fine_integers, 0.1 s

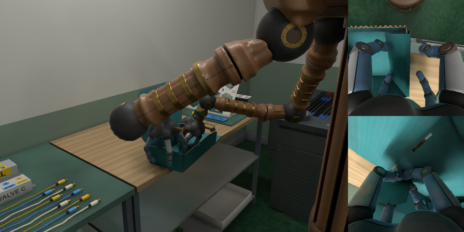R 665 -125 17, 46 11 -88, -9 99 8, 3, tips 0 -18 172, 11 -11 169, 0 4 174, -9 -5 178. L 595 77 54, -7 -1 -100, -78 62 5, 119, tips 0 60 179, 67 0 178, 0 -79 179, -60 0 179. Base. Camera -147 939 642, 59 -73 -33, -78 -62 -1
66537,-12490,1700,-931,26566,1391,274,0,-1844,17196,1111,-1140,16872,-14,390,17415,-904,-475,17781,59494,7693,5388,13360,-27683,-305,11931,0,5991,17905,6677,-8,17849,-23,-7900,17908,-6027,18,17873,0,0,0

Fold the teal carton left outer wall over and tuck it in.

66295,-12158,244,-825,26504,1733,0,0,-388,16326,-706,-12,15513,35,-2871,14639,2996,21,14382,59672,7693,3288,13643,-28242,-31,11780,0,6002,17834,6261,10,17849,-49,-7711,17950,-6020,25,17879,2,-2,-1
